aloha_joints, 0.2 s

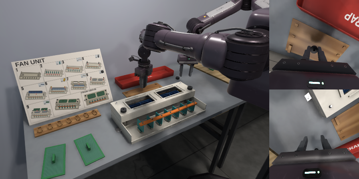R joints 114 33 -130 103 -60 14 15, 481 -178 95, 0 0 -100, 62 79 0, 46. L joints 88 1 -109 44 -75 12 -35, 605 52 48, 0 0 -100, 17 -99 0, 25. Torso joints 704. Base. Camera -76 700 569, 66 -56 -51, -65 -76 1
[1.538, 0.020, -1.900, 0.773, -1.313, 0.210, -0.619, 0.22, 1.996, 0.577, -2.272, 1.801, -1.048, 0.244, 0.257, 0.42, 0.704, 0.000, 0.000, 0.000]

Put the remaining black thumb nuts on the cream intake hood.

[1.539, 0.020, -1.900, 0.773, -1.314, 0.210, -0.619, 0.00, 1.963, 0.554, -2.342, 1.647, -0.984, 0.290, -0.260, 0.42, 0.704, 0.000, 0.000, 0.000]
